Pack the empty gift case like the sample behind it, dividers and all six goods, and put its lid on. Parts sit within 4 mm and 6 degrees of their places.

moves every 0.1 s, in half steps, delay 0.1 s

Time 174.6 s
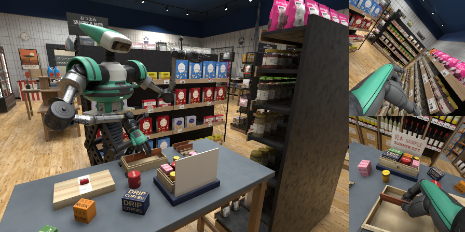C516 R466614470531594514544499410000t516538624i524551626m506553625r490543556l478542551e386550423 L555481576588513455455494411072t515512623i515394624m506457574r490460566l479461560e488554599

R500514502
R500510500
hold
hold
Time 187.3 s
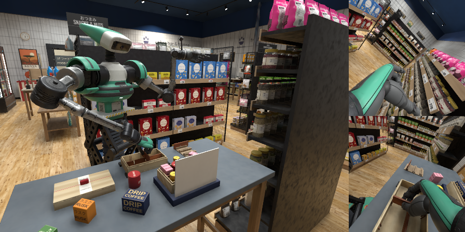C516 R459618474483593532585497553000t515539624i523554625m506554625r490542556l478541551e386526414 L555481576588513455455494411072t515512623i515394624m506457574r490460566l479461560e488554599

R500528500
R500524500
R500520500
R500516500
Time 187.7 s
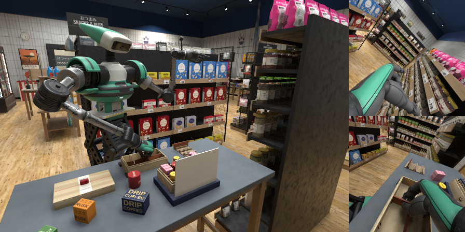C516 R459622474483593533585497553000t515539624i523554625m506554625r490542556l478541551e387529415 L555481576588513455455494411072t515512623i515394624m506457574r490460566l479461560e488554599

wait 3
Rt500511496i499495498m500495497
Rt500504499i500498499m500498499
Rt500499500i500501500m500501500
Rt500499500i500501500m500501500
Rt500498500i500502500m500502500
Rt500498500i500502500m500502500
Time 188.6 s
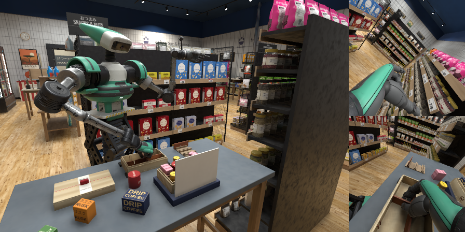C516 R459623474483593532585497553003t515537624i524555625m506555625r490542556l478541551e387529415 L555481576588513455455494411072t515512623i515394624m506457574r490460566l479461560e488554599

Rt500496500i500505500m500505500r500499501l500499501
R500500500t500497500r500497503l501498503
Rr500498506l500498505
hold
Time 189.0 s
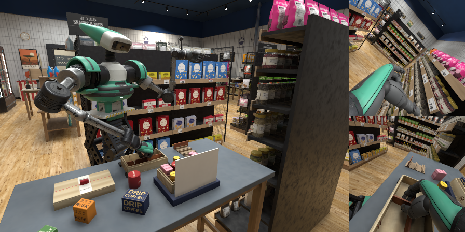C516 R459623474483593532585497553011t515534624i524560625m506560625r490540559l479539554e387530415 L555481576588513455455494411072t515512623i515394624m506457574r490460566l479461560e488554599

R500496500r500500503l500500502
R500476500r500500502l501500502
R500452502t500497500i500502500m500502500r500500502
R503430507500504498500m500503500r500500502
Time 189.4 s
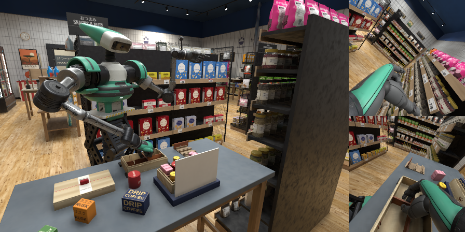C516 R459619474484593532585497553013t515533624i524561625m506561625r490540563l479539557e386527414 L555481576588513455455494411072t515512623i515394624m506457574r490460566l479461560e488554599

R508422512500510498500i500502500r500500502l500500502e485452491
R515442517501514496500m500501500r500500502e503454494
R520468520499518496500l500500502e523458498
R520484522501518496500e536456501
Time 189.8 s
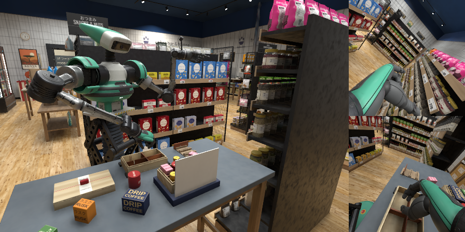C516 R462607477489594533589495544017t515531624i524563625m506563625r490540566l479539559e386518413 L554481576588513455455494411072t515512623i515394624m506457574r490460566l479461560e488554599

R517486526503516496500e524482503
R516486523501518496500e496518501
R516484521501520496500e482536500
R522486525499524496500e485550503
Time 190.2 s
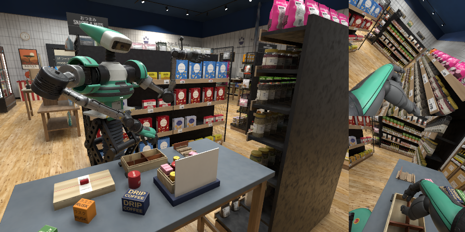C516 R467605481496594534594492532017t515531624i524563625m506563625r490540566l479539560e387518413 L555481576588513455455494411072t515512623i515394624m506457574r490460566l479461560e488554599

R532486535497530493500e492566509
R543486541498538491500
R550486546498544491500
R562490557496554491500
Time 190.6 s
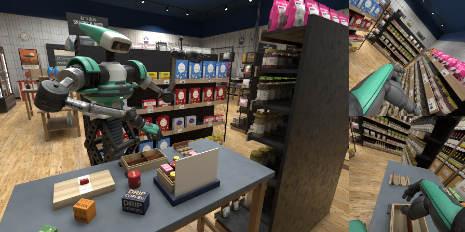C516 R475602489509595531599488508017t515531624i524563625m506563625r490540566l479539560e388533416 L555481576588513455455494411072t515512623i515394624m506457574r490460566l479461560e488554599

R574492569495564493500e590596560
R583500577499570496500e616596586
R586508582500572498500e623590612
R584524582504570503500e615580632
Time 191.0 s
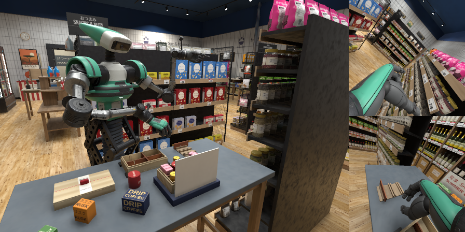C516 R492602503525595521591485462017t515531624i524563625m506563625r490540566l479539560e409552432 L555481576588513455455494411072t515512623i515394624m506457574r490460566l479461560e488554599

R582532579507566503500e600564644
R581540575511562504500e581548648
R574542571513558505500e565532647
R560536559511548504500e553508624
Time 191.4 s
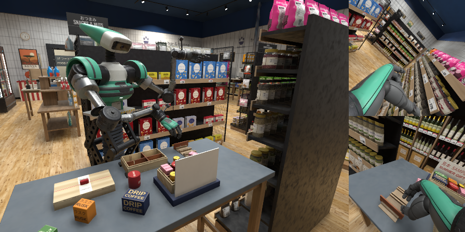C516 R509609518530594516566492425017t515531624i524563625m506563625r490540566l479539560e426562461 L555481576588513455455494411072t515512623i515394624m506457574r490460566l479461560e488554599

R543528543507536503500e544488590
R522514523504520501500e528484546
hold
hold
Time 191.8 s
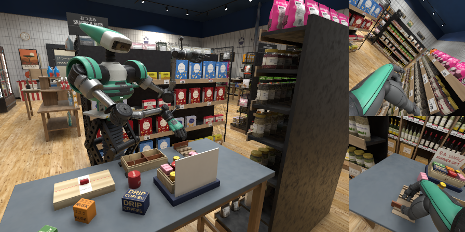C516 R515613524532594514552495415017t515531624i524563625m506563625r490540566l479539560e432560473 L555481576588513455455494411072t515512623i515394624m506457574r490460566l479461560e488554599

hold
hold
hold
hold
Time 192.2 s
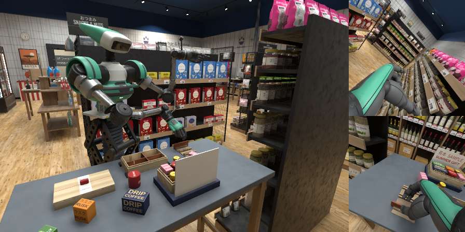C516 R514613524532594514552495415017t515531624i524563625m506563625r490540566l479539560e432560473 L555481576588513455455494411072t515512623i515394624m506457574r490460566l479461560e488554599

hold
R500500500
hold
R500502500
R502516500500502500500
R502530498500504500500
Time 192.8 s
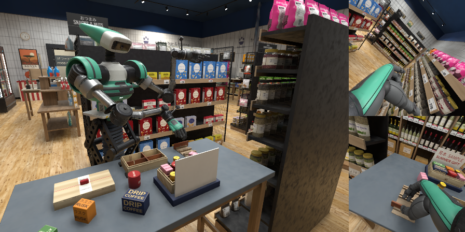C516 R515614524532594514552495415017t515531624i524563625m506563625r490540566l479539560e432561474 L555481576588513455455494411072t515512623i515394624m506457574r490460566l479461560e488554599

R502534500
R502532500
R500532500
R498528500
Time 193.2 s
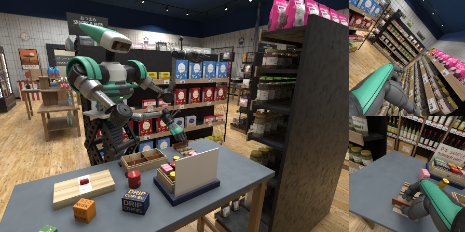C516 R515622524532594513551495414017t515531624i524563625m506563625r490540566l479539560e431562476 L555481576588513455455494411072t515512623i515394624m506457574r490460566l479461560e488554599

R498516500
R500504500
hold
Rt500503500i500496500m500496500
Rt500505500i500495500m500495500
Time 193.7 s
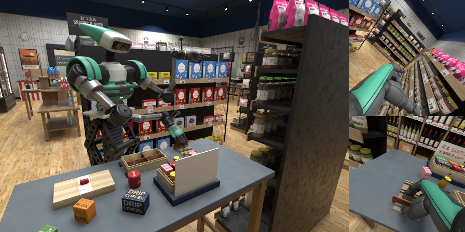C516 R515624524532594513551495414017t515531624i524563626m506563625r490540566l479539560e431563477 L555481576588513455455494411072t515512623i515394624m506457574r490460566l479461560e488554599

Rt500505500i500494500m500495500
Rt500505500i500494500m500495500
Rt500504500i500494500m500495500
Rt500504500i500494500m500494500
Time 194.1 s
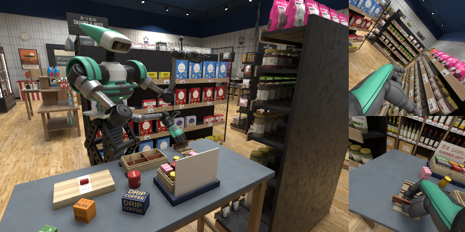C516 R515624524532594513551495414003t515537625i524555626m506555626r490540566l479539560e431563477 L555481576588513455455494411072t515512623i515394624m506457574r490460566l479461560e488554599

Rt500501499i500498499m500499499
Rt501506498i499497498m500498498r500500499l500500499
Rt501512495i498495497m500496497r500500497l501500497
Rt502515494i498494497m500494497
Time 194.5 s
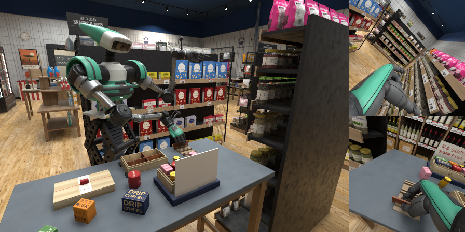C516 R515624524532594513551495414000t515538624i524553625m506554625r490540565l479539559e431563477 L555481576588513455455494411072t515512623i515394624m506457574r490460566l479461560e488554599

Rt501514495i498493497r500500497l501501497
R500496500t501512496m499494497r500500497l501500497
R500478500r500500497l500500498
R500458500r500500497l500500498
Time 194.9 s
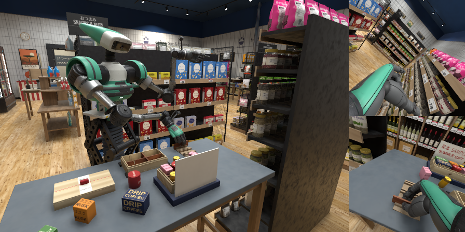C516 R515623524532594513551495414000t515539624i524553625m506554625r490540561l479539555e431563477 L555481576588513455455494411072t515512623i515394624m506457574r490460566l479461560e488554599

R498432500e512482480
R491422492500496500500r500501497l500501498e511480463
R465436469500478502500e487488418
R439462445500460502500e457494377
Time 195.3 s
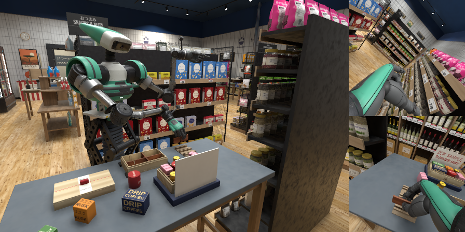C516 R514609523532594514553495415000t515539624i524553625m506554625r491540558l479540553e431560468 L555481576588513455455494411072t515512623i515394624m506457574r490460566l479461560e488554599

R422482428500450500500r499501499l500501499e432488356
R415494424500446500500e416476357
R411500424500444500500e402464365
R413500426500442500500r500502499l500501499e395450378
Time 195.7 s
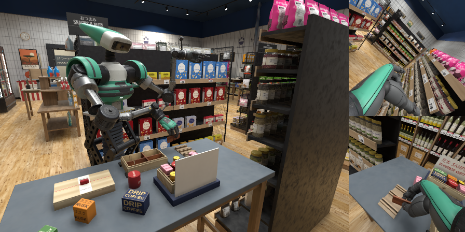C516 R498606509525594524579495439000t515539624i524553625m506554625r490541557l478541552e415555439 L555481576588513454455494411072t515512623i515394624m506457574r490460566l479461560e488554599

R414500428500442500500e388438393
R414500428500442500500e387428409
R413498426500444500500e388418425
R413500424500444500500
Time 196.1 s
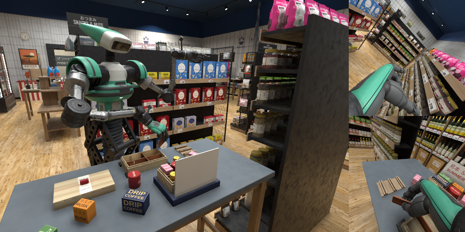C516 R480606495513594532597495475000t515539624i524553625m506554625r490543556l478542551e393541420 L555481576588513454455494411072t515512623i515394624m506457574r490460566l479461560e488554599

R415498424500442500500
R420500429500446500500
R436498441500456500500
R452498452500466500500
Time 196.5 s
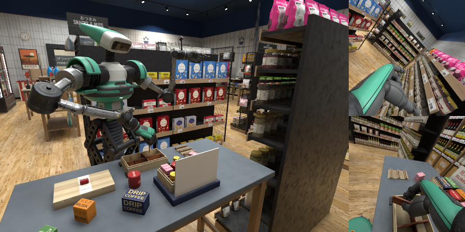C516 R461606479499594534598495517000t515539624i524553625m506554625r490543556l478542551e376525413 L554481576588513455455494411072t515512623i515394624m506457574r490460566l479461560e488554599

R460500455500472500500
R460502455498472500500
R456502455498470500500e454496505
R452504454500466502500e450508507
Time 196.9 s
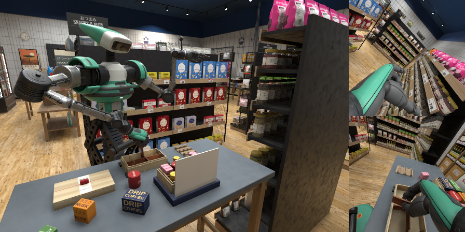C516 R453606472493594533593495535000t515539624i524553625m506554625r490543556l478542551e369519413 L555481576588513455455494411072t515512623i515394624m506457574r490460566l479461560e488554599

R457510461500470502500e464512507
R472520474500480500500e485510503
R486520487500490500500e502504500
R495512495
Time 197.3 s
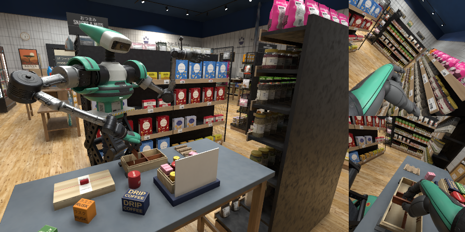C516 R445608465487594532586495551000t515539624i524553625m506554625r490543556l478542551e364521414 L554481576588513455455494411072t515512623i515394624m506457574r490460566l479461560e488554599

hold
hold
hold
R500500500
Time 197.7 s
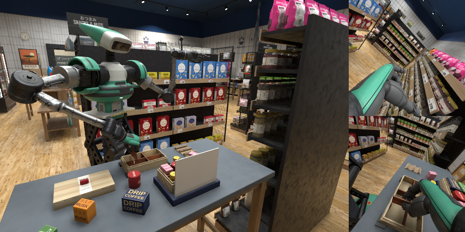C516 R444609465486594532585495552000t515539624i524553625m506554625r490543556l478542551e364521414 L555481576588513455455494411072t515512623i515394624m506457574r490460566l479461560e488554599

hold
hold
R504512503500502502500
R504522503499504504500
R504528503
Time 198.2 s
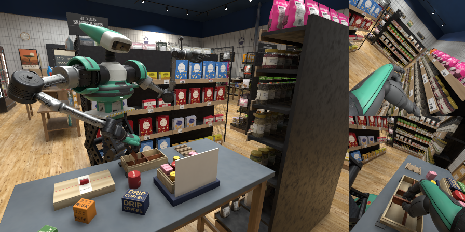C516 R445610465486594532586496551000t515539624i524553625m506554625r490543556l478542551e366521414 L555481576588513455455494411072t515512623i515394624m506457574r490460566l479461560e488554599

R502524500
R500514500
hold
hold
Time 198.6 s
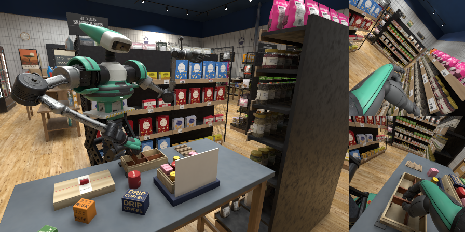C516 R445614465485594532586497550000t515539624i524553625m506554625r490543556l478542551e368523414 L555481576588513455455494411072t515512623i515394624m506457574r490460566l479461560e488554599

R500500500
hold
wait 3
R498500498
R498506498
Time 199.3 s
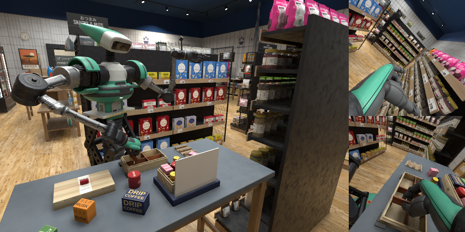C516 R445615465485594532586497550000t515539624i524553625m506554625r490543556l478542551e368523414 L555481576588513455455494411072t515512623i515394624m506457574r490460566l479461560e488554599

R500514500
hold
R500504500
R500500500
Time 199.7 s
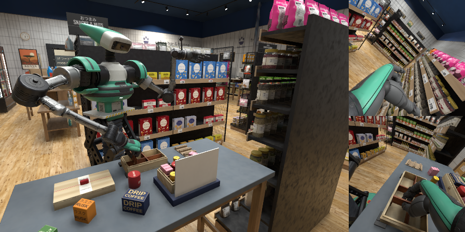C516 R445617465485594532586497550000t515539624i524553625m506554625r490543556l478542551e369523414 L555481576588513455455494411072t515512623i515394624m506457574r490460566l479461560e488554599

hold
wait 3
R500510500
R500522500502500500500
R500526500
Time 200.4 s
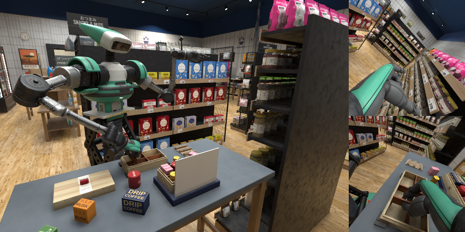C516 R445619465485594532586496550000t515539624i524553625m506554625r490543556l478542551e370525414 L555481576588513455455494411072t515512623i515394624m506457574r490460566l479461560e488554599

R500524500
R500520500
R500516500
R500508500
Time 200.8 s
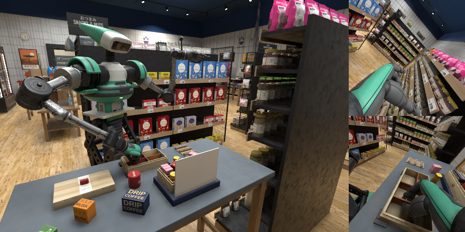C516 R445623465485593533586496550000t515539624i524553625m506554625r490543556l478542551e372527414 L555481576588513455455494411072t515512623i515394624m506457574r490460566l479461560e488554599

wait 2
Rt501506498i499496499m500497499
Rt500499500i500499500m500499500
Ri500501500m500501500
Rt500499500i500502500m500502500
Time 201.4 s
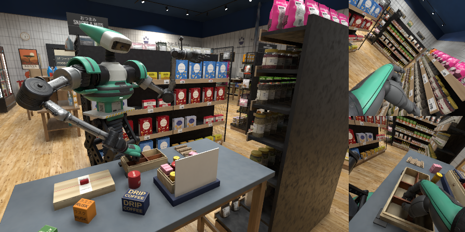C516 R445623465485593533586496550001t515538624i524554626m506554625r490543556l478542551e372527414 L555481576588513455455494411072t515512623i515394624m506457574r490460566l479461560e488554599

Rt500499500i500503500m500503500
Rt500498500i500503500m500503500
Rt500497500i500503500m500503500
Rt500499500m500503500
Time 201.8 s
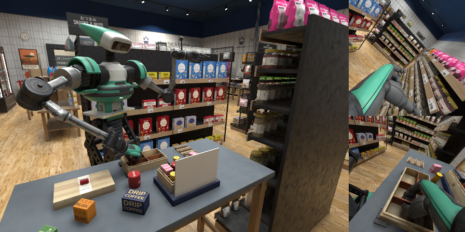C516 R445624465485593533586496550006t515536624i524557625m506557625r490543556l478542551e372527414 L555481576588513455455494411072t515512623i515394624m506457574r490460566l479461560e488554599

hold
hold
R500488500m499501500 L498512489503512505500t500495501i500505501
R500466500 L494536470509532514500t500489502i500510502
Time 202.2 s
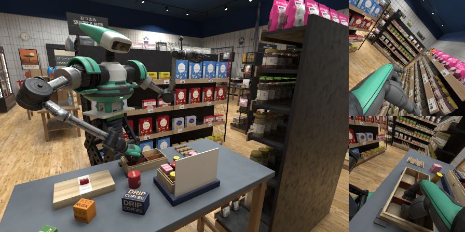C516 R445623465485593533586496550009t515535624i524558625m506560625r490543556l478542551e371527414 L554482575587515452452494412070t515511623i515396624m506457574r490460566l479461560e488554599

R499442496500502500500m500499500 L490554455516548521500t500489501i500512501
R498424491498504498500t500499500i500501500m501500500r500500503l500500502 L490562447520558522500t500488500i500513500
R494424468494514491500i500502500r500499504l501498505 L490564445522560521500t500490500i500511500
R491440433485526481500r500498507l501496505 L491566443525562519500t500489500i500512500
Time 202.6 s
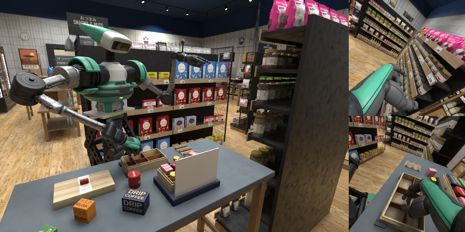C516 R445609462489595531588495546010t515535624i524559625m506560625r490543559l478541553e362521414 L552495564560534427424495435046t515496625i515413625m506457574r490460566l479461560e484559598

R488456404480536476500t500499500r500499504l501498505 L491566441529562518500t500495500i500505500
R488468394478540477500r500500503l500500503 L491566439530560514500t500496500i500505500e495500513
R488474394476542479500r500500502l500500503 L492566437531560510500t500497500
R490474394475542481500r500500502e438484535 L492566437531560508500
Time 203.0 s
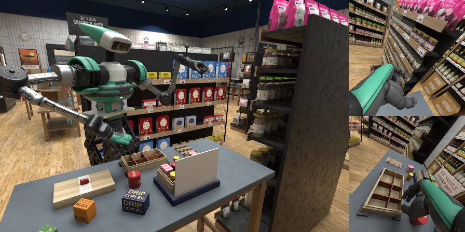C516 R443602440512598515596485522012t515534624i524560625m507560625r490541564l478539558e344515421 L548509551521555419404496473036t515489625i515420626m506457574r490460566l479461560e483560600

R490474394479540482500e447492532 L492568435532562504500t500497500e506496501
R490474394481540484500r500499501 L493568433533562500500t500497500i500504500l500499499e509488498
R490474392482540486500r500499501 L493566433533560496500t500499500i499500500l500499500e511484494
R490476392486540489500 L491568433532560492500t500499500
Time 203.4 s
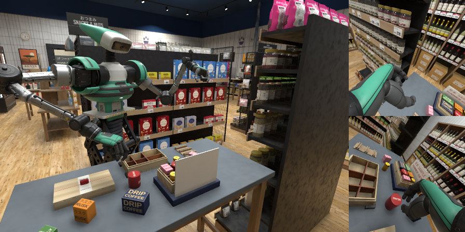C516 R442597418524597495597476496012t515534624i524560625m507560625r490541565l479539560e334515427 L545524538487572432401497516031t515486625i515423626m506457574r490460566l479461559e485558600

R491478390490540490500 L489570431531560490500i500498500
R493476391493538493500 L487566430529560485500
R493476389499538494500 L487568430528558483500
R494476387503538494500 L487570430526558481500
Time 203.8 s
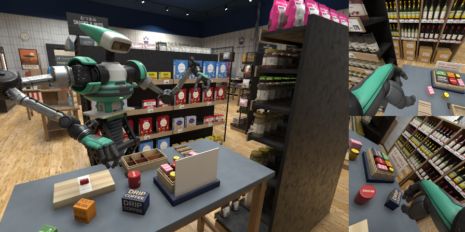C516 R440592394526595483591470471012t515534624i524560625m507560625r490540566l479539560e331521430 L541539524470586459417498555032t515486625i515421626m506457574r490460566l479460560e488555596

R493476389505536493500 L485570430525560478500
R493474389505536493500 L483570431521560474500
R493476401505532493500e522492482 L482570433518560471500
R493480419503526493500e522486482 L480570433516560471500
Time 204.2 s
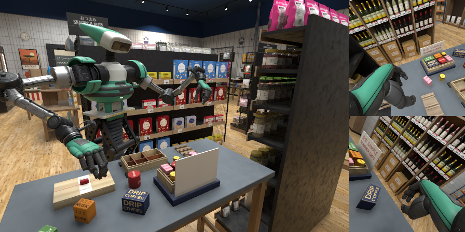C516 R439587372527594480579467448012t515534624i524560625m507560625r490540566l479539560e335521427 L538554511474596486448498585032t515486625i515421626m506457574r490460566l479460560e490553589

R496488448503518496500e514492489 L480568433512558470500
R498492477e507500495 L478570435508558469500
Re500502500 L478570437504560468500
L479570439502560468500
